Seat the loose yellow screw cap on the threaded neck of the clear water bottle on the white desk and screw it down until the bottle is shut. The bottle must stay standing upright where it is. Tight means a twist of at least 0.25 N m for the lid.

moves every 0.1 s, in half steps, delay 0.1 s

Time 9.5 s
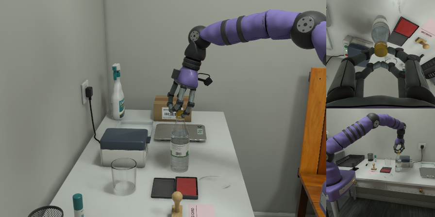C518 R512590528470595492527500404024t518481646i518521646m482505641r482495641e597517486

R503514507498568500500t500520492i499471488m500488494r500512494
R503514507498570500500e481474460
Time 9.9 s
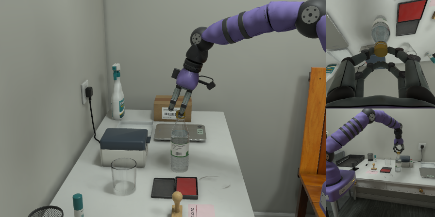C518 R512590530470595507476500403024t518481646i518521646m482506641r482494641e596510478

R507514507500568500500i499471488
R505514505500568498500t501519492i499471488m500489494r500511494
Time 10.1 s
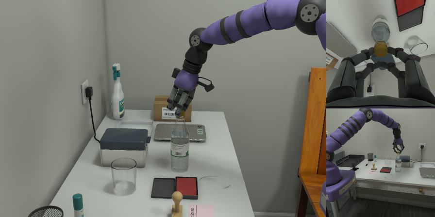C518 R513590531473595517446500416024t518481646i518521646m482506641r482494641e592507471

R508514503500570498500i499471488
R508514503500570500500i499472488
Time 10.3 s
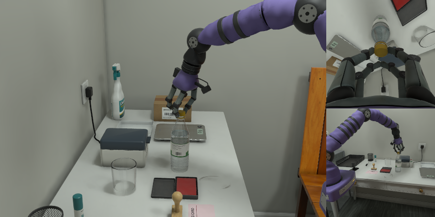C518 R513590532477595522431500428024t518481646i518521646m482506641r482494641e590507469

R508514503500570500500i499471488
R508514503500570498500t500520492i499471488m500488494r500512494
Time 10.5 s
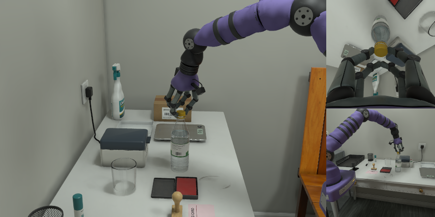C518 R514590532483595527414500448024t518481646i518521646m482506641r482494641e587508466

R508514501500570498500i499471488
R508514499500570500500i499471488
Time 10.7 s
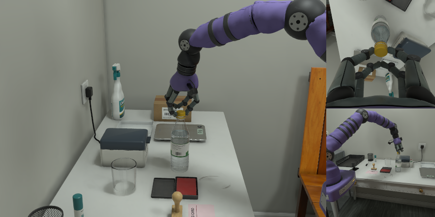C518 R515590533491595530404500472024t518481646i518521646m482506641r482494641e583510463

R508514499500570498500i499471488
R509514497500570498500i499471488
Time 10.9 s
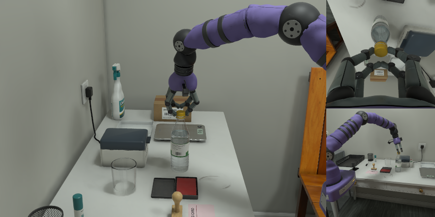C518 R516590533501595531400499505024t518481646i518521646m482505641r482494641e577516461

R507514497500568498500i499471488
R507512497500566498500i498471488
